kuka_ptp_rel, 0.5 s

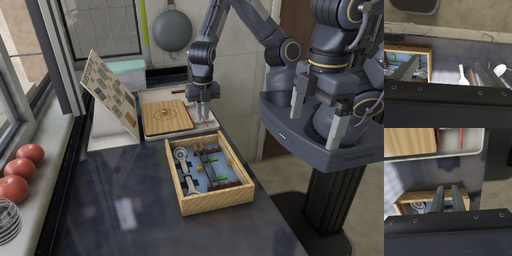R joints -8 40 20 104 -39 54 -38, 430 -60 104, 0 0 -100, -100 0 0, 14. L joints -17 -10 -25 109 -25 79 -3, 311 348 276, 0 0 -100, 0 100 0, 110. Torso joints 524. Base. Camera 639 733 557, -18 -84 -52, -97 23 -4

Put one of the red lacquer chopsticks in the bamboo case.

R: PTP_REL {A1 17.17, A2 -12.11, A3 -1.88, A4 9.26, A5 0.92, A6 -4.49, A7 -17.78}
L: PTP_REL {A1 0.00, A2 0.05, A3 -0.02, A4 -0.03, A5 0.02, A6 -0.02, A7 -0.02}
